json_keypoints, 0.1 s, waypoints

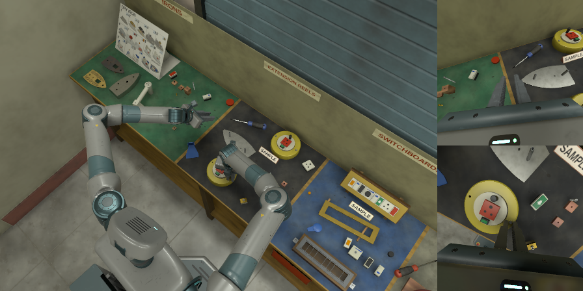R 569 155 55, -1 1 -100, 45 -89 -1, 12. L 718 442 132, 70 -9 -71, -12 -99 0, 24. Camera 105 -362 1657, 30 38 -88, 71 -70 -6
{"right": {"points": [569.5, 153.5, 175.0, 561.5, 169.2, 55.2, 576.1, 140.5, 54.8]}, "left": {"points": [633.6, 453.0, 217.0, 715.0, 420.5, 132.2, 720.4, 463.9, 132.0]}}

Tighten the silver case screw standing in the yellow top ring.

{"right": {"points": [575.3, 149.3, 174.9, 558.6, 151.7, 55.0, 590.8, 149.4, 54.8]}, "left": {"points": [634.1, 452.0, 218.2, 714.9, 419.9, 132.6, 720.3, 463.3, 132.6]}}
